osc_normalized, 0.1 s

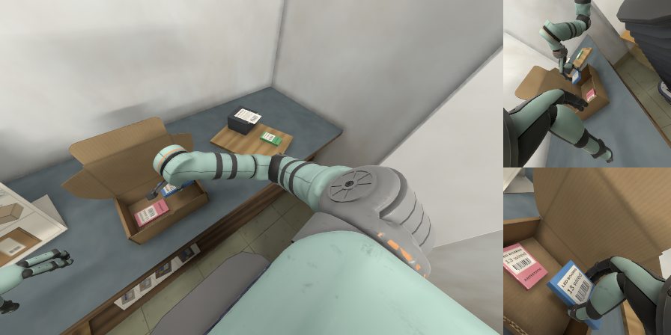R 472 -88 112, 0 -1 -100, 100 -3 0, 50, tips 13 7 104, 18 69 105, 3 69 105. L 378 225 163, 14 -1 -99, -27 96 -4, 78, tips 13 6 105, 17 -84 106, 4 -85 105. Base. Camera 101 -51 591, 43 -45 -79, -66 -75 7

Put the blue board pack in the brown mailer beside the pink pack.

[0.017, 0.010, -0.138, 0.000, 0.000, 0.000, 0.13, 0.000, 0.000, 0.000, 0.000, 0.000, 0.000, 0.000, 0.000, 0.000, 0.000, 0.000, 0.000, 0.000, 0.000, 0.000, -0.95, 0.000, 0.000, 0.000, 0.000, 0.000, 0.000, 0.000, 0.000, 0.000, 0.000, 0.000, 0.000]
